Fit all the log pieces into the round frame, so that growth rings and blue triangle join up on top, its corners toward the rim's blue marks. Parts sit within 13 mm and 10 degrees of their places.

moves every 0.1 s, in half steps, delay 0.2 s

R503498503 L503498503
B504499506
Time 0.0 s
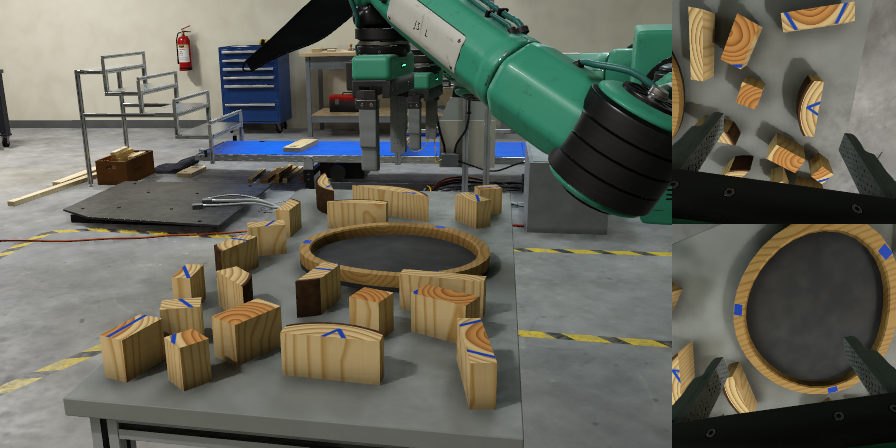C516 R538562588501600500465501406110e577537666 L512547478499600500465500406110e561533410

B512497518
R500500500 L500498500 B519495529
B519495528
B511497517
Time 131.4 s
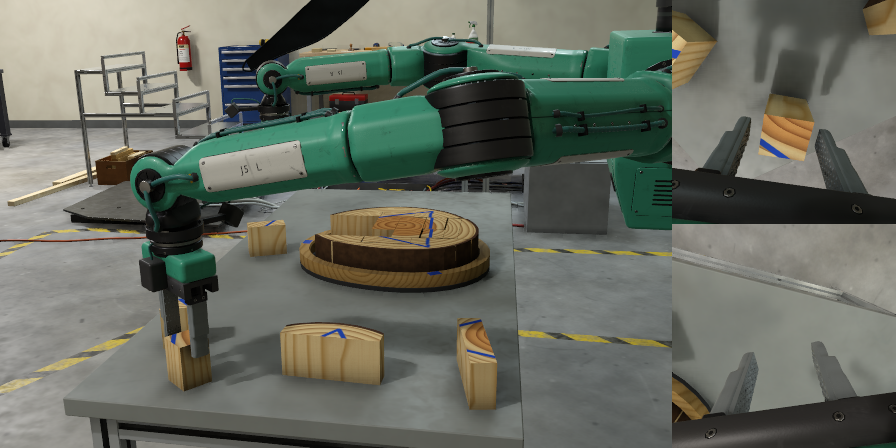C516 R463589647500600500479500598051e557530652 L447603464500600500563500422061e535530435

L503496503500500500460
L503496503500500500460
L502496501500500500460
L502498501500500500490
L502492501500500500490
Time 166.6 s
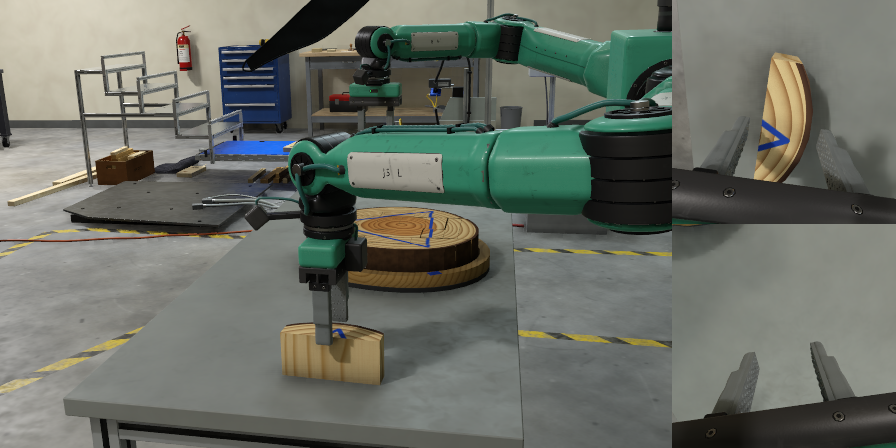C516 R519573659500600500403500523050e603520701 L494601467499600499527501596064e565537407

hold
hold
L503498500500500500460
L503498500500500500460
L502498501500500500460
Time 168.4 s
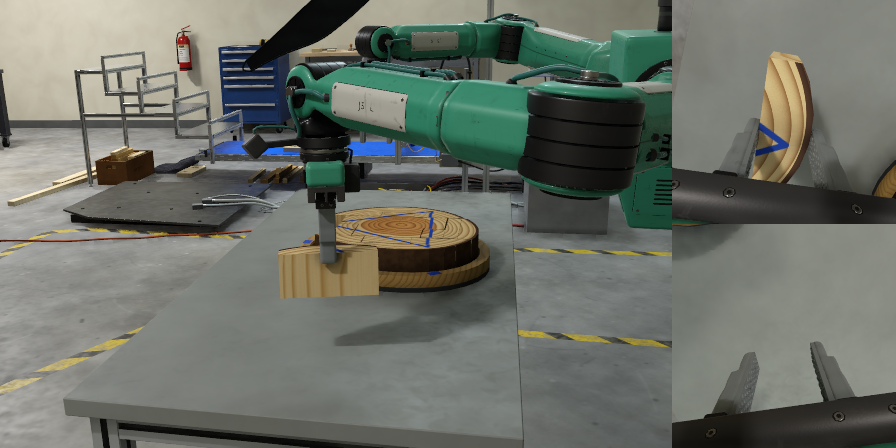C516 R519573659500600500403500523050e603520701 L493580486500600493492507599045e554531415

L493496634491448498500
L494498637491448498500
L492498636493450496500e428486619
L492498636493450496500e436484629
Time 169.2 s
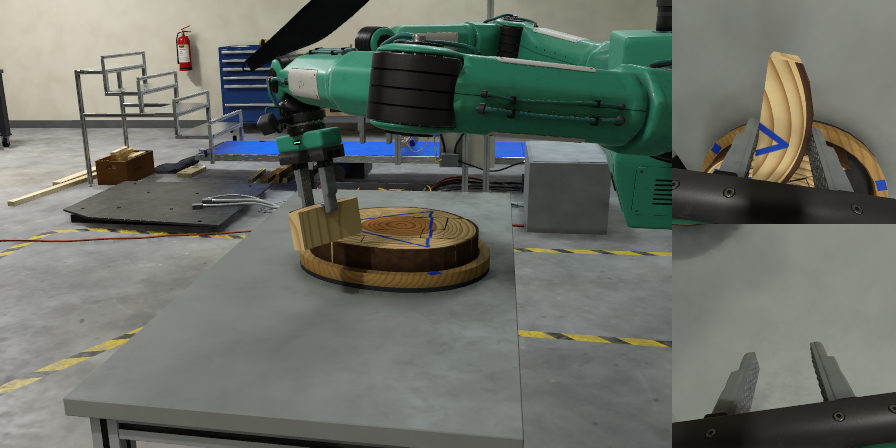C516 R519573660500600500403500522050e603520701 L489579543514598486429520567045e521523462

L493496631497452495500e484508629
L493496619497454495500e492510623
L494498599498462496500e500512601
L496498574500472497500e503512578
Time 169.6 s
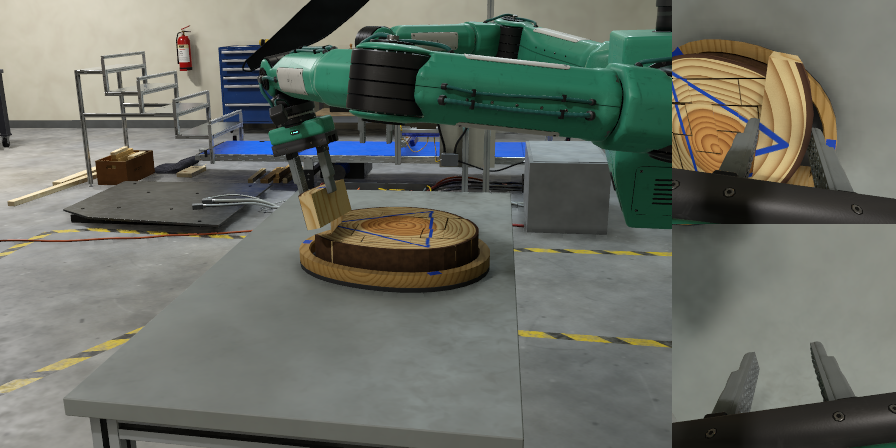C516 R519573660500600500403500522050e603520701 L488579571523597489411526538045e516524490

L497498544501482498500e503508549
L499498517
hold
hold
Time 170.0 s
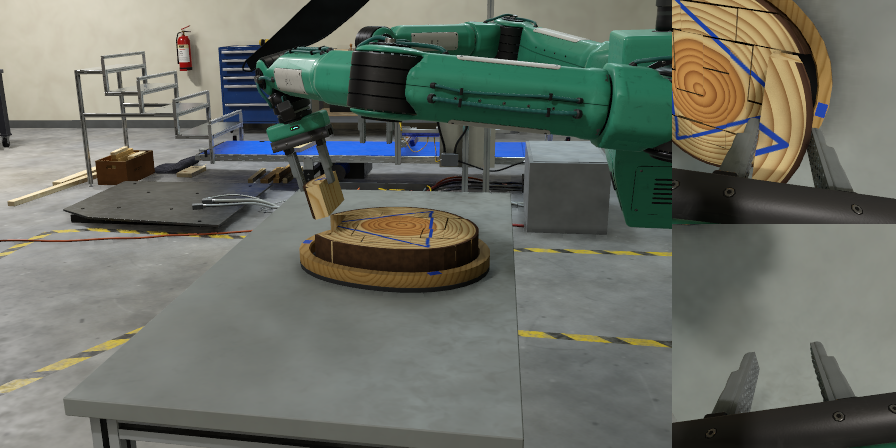C516 R519573660500600500403500523050e603520701 L487579586527596493406528521045e516525506

L501496496
hold
hold
L501498493
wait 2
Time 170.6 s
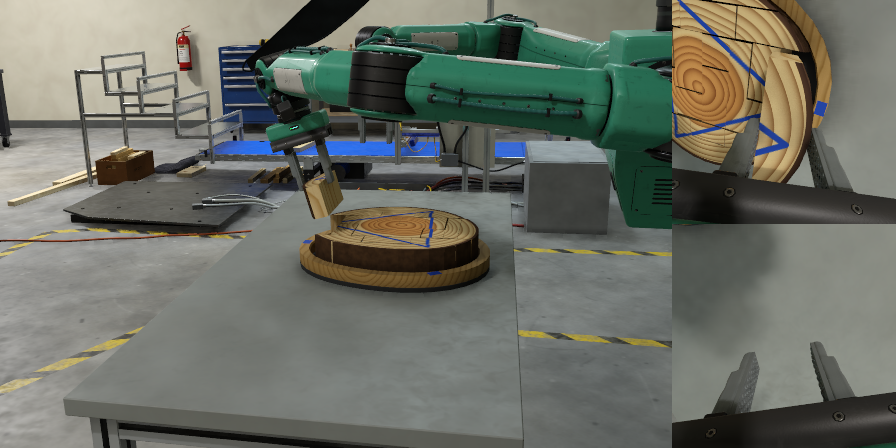C516 R519573660500600500403500523050e603520701 L487579586527596493406528521045e516525507

L503496497
hold
hold
L501506498
L501518498502498501500
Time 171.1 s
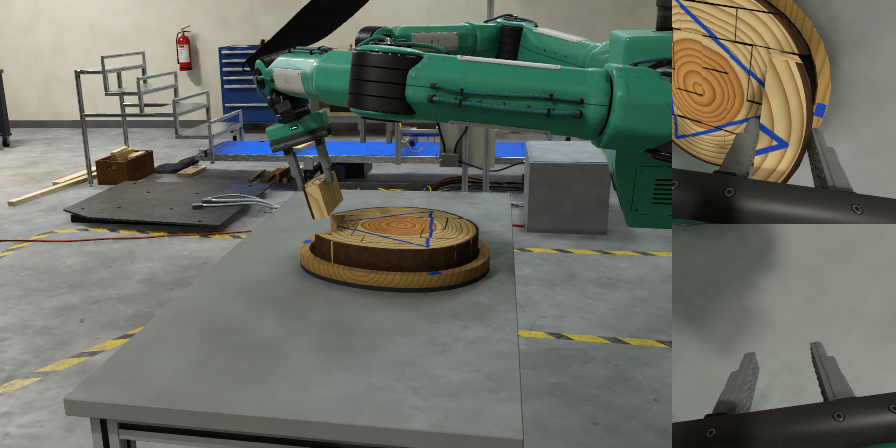C516 R519573660500600500403500523050e603520701 L487579585527596493406528521045e516525506

L503538497
L503554497
L503562497
L501558498e498530512
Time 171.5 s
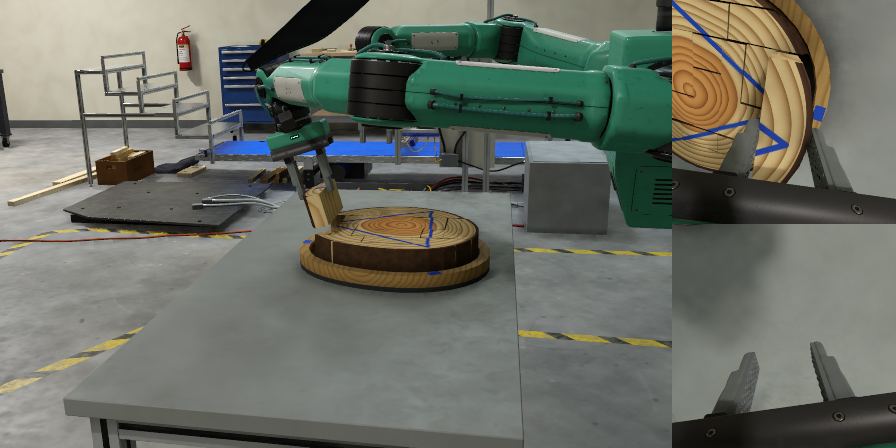C516 R519573660500600500403500523050e603520701 L487585585527596494406527520045e516528505

L501544498e500520510
L503530497
L501516496
L500510497
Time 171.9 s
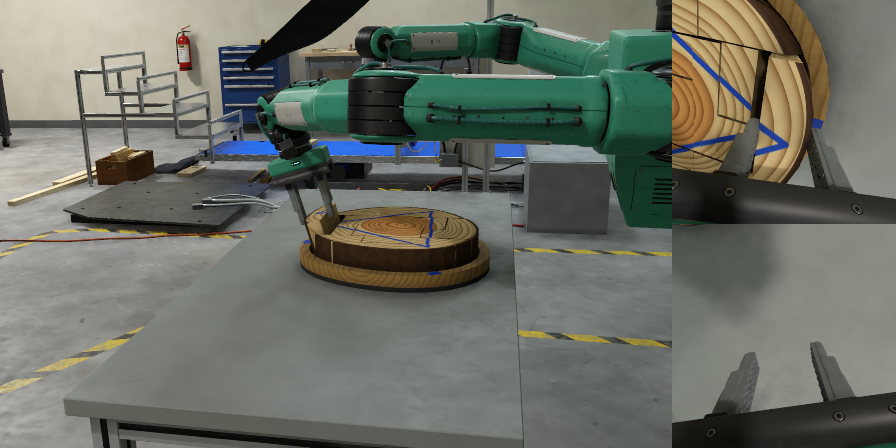C516 R519573660500600500403500522050e603520701 L487596585527596494406527520045e515533506

L501508498
L501508498
hold
L503500497
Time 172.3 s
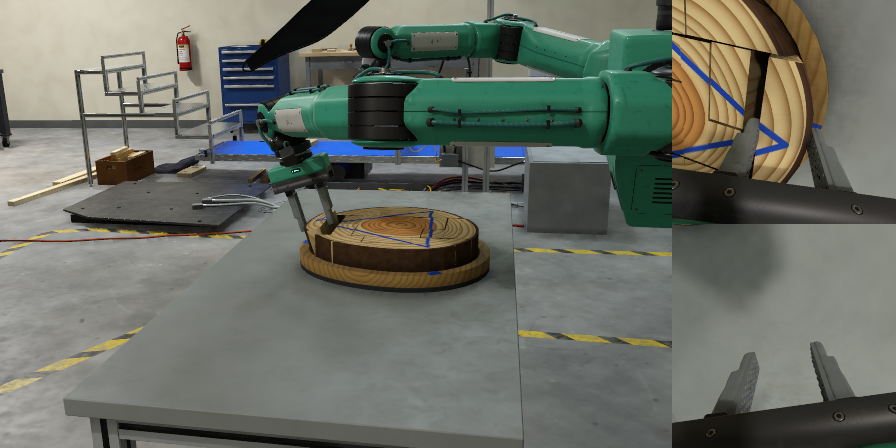C516 R519573660500600500403500523050e603520701 L486599585526596494406527520045e515535506

hold
hold
L501498498
hold
hold
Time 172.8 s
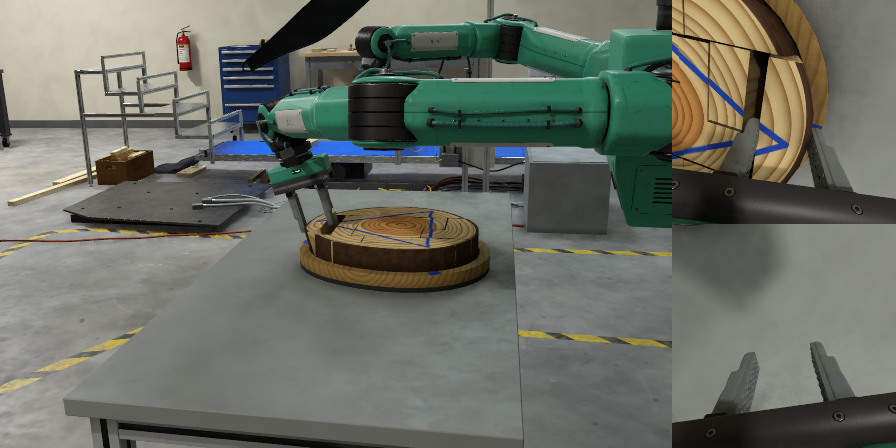C516 R519573660500600500403500523050e603520701 L486599585526596494406527520045e515536506

hold
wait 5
L503498497500500500514
L503498497500500500513
hold
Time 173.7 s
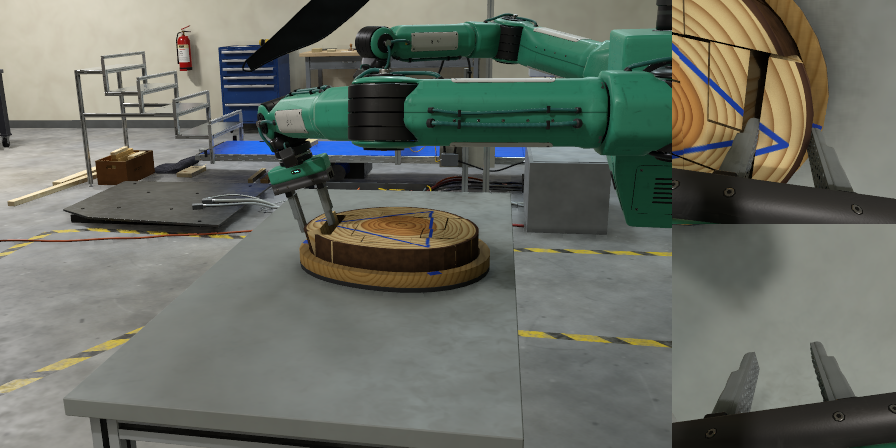C516 R519573660500600500403500522050e603520701 L486599585527596494406527520045e515536506

hold
L501490498
L500474497
L499446494502500501500
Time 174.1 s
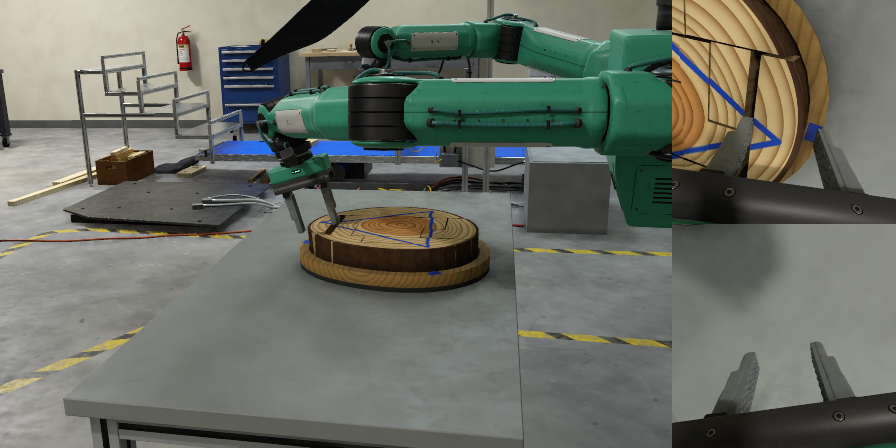C516 R519573660500600500403500523050e603520701 L487599585527596494406527520058e515536506

L499416492502500504500
L495400478502500510500e502448476
L487402453503500513500e503442456
L477422421503500513500e504454429
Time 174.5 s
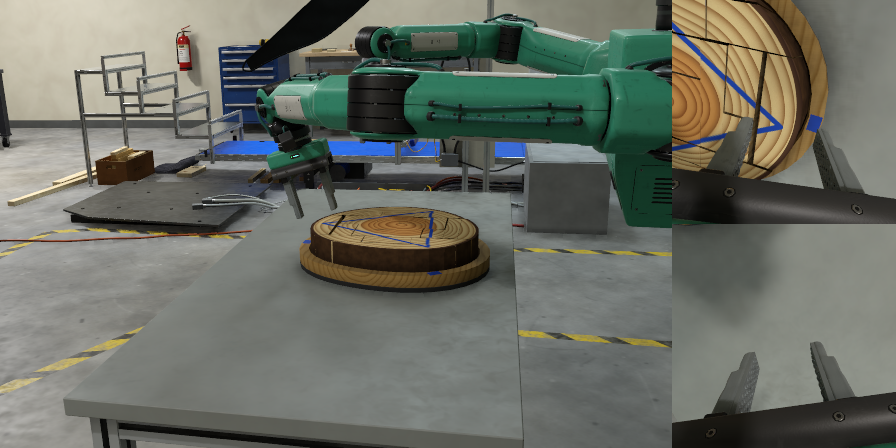C516 R519573660500600500403500523050e603520701 L486590585525597495406526520058e515531504

L471452396504500511500e505474409
L467480382504500511500e508490398
L465494378501500511500e512498404
L464498380501500511500e518502406
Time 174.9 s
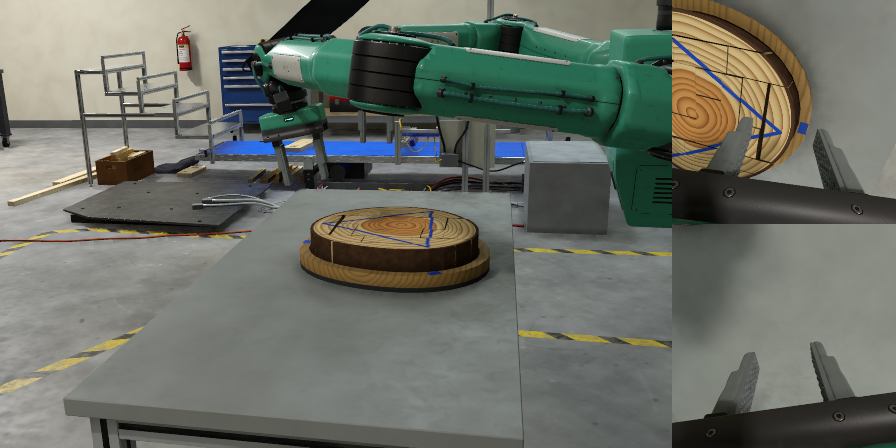C516 R519573660500600500403500522050e603520701 L482574571517599497404517521058e516521489

L466498381503500513500e522504407
L467498385503500513500e525504412
L471498393501500511500e525504425
L476498413502500510500
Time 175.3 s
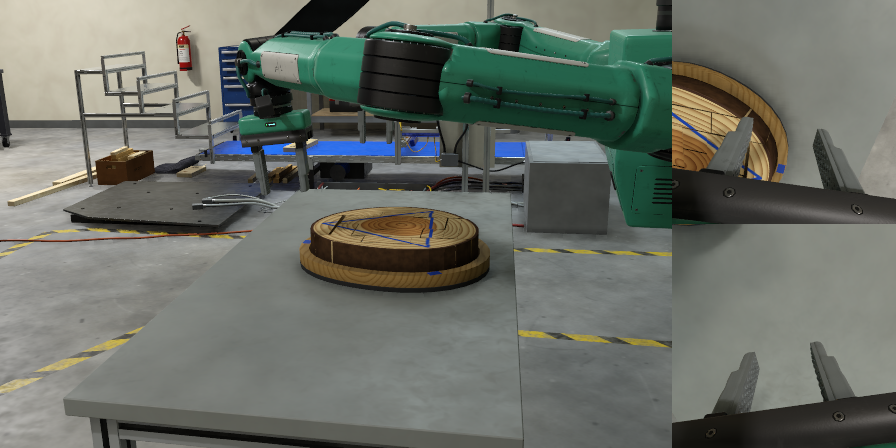C516 R519573660500600500403500523050e603520701 L474573546508600499403508521058e520521468

L482500434501500508500
L489500457
L495498481
hold
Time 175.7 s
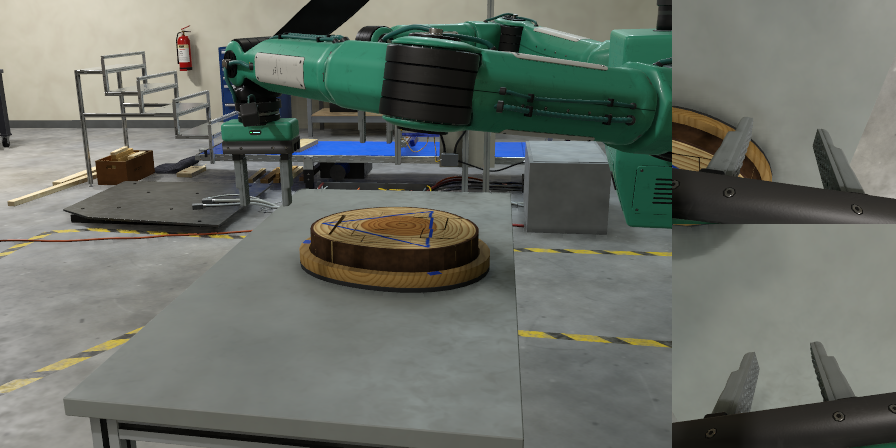C516 R519573659500600500403500523050e603520701 L468573527501600500402501521058e525522453

L503498500
hold
hold
hold
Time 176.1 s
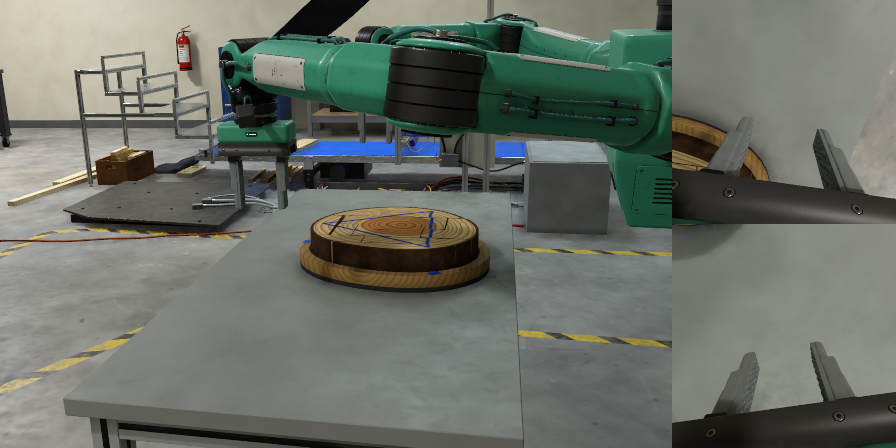C516 R519573660500600500403500523050e603520701 L467573525500600500402500521058e525522452

L503498503
hold
hold
hold
hold
